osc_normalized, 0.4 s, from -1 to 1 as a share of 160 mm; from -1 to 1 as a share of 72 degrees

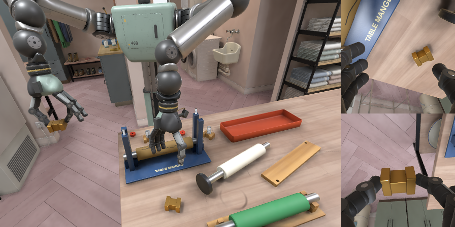R 628 -200 244, 20 8 -98, -37 93 0, 40, tips 0 -30 144, 23 81 144, 0 28 146, -23 78 145. L 638 164 127, 23 -3 -97, 63 77 13, 86, tips 0 56 145, 23 -51 147, 0 -48 147, -23 -48 147. Base. Camera 1071 243 544, -85 -12 -52, -11 99 -5

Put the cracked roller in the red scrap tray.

[0.002, -0.002, 0.001, 0.000, 0.000, 0.000, 0.60, 0.000, 0.000, 0.000, 0.000, 0.000, 0.000, 0.000, 0.000, 0.000, 0.000, 0.000, 0.000, -0.440, -0.114, 0.064, 0.054, 0.141, -0.292, -0.11, 0.000, -0.037, 0.001, 0.000, 0.027, 0.000, 0.000, 0.008, 0.000, 0.000, 0.014, 0.000, 0.000, 0.000, 0.000]
